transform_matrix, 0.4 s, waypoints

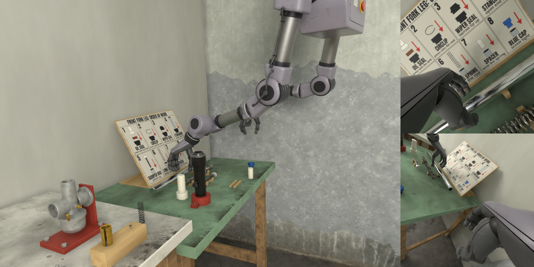R 480 -251 122, 0 5 -100, 72 70 3, 45, tips 15 16 124, 23 77 125, 5 77 125, -11 40 66, -27 38 60. L 516 269 50, 0 0 -100, -98 -19 0, 47, tips 15 -16 124, 23 -78 126, 5 -78 125, -14 -78 121, -35 -79 109. Base. Camera -320 1149 415, 63 -76 -18, -77 -63 -6
right matrix: -0.698 0.716 -0.004 0.480 0.715 0.697 0.054 -0.251 0.042 0.035 -0.999 0.122; gripper: 0.045; thumb: 0.015 0.016 0.124; index: 0.023 0.077 0.125; middle: 0.005 0.077 0.125; ring: -0.011 0.040 0.066; little: -0.027 0.038 0.060
left matrix: 0.194 -0.981 -0.004 0.516 -0.981 -0.194 0.004 0.269 -0.004 0.003 -1.000 0.050; gripper: 0.047; thumb: 0.015 -0.016 0.124; index: 0.023 -0.078 0.126; middle: 0.005 -0.078 0.125; ring: -0.014 -0.078 0.121; little: -0.035 -0.079 0.109
base: 0.000 0.000 0.000

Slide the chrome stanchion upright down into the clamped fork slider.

right matrix: -0.698 0.716 -0.004 0.480 0.715 0.697 0.055 -0.251 0.042 0.035 -0.998 0.122; middle: 0.005 0.076 0.124; ring: -0.012 0.040 0.066; little: -0.027 0.037 0.060
left matrix: 0.194 -0.981 -0.002 0.516 -0.981 -0.194 0.004 0.270 -0.004 0.001 -1.000 0.034; gripper: 0.046
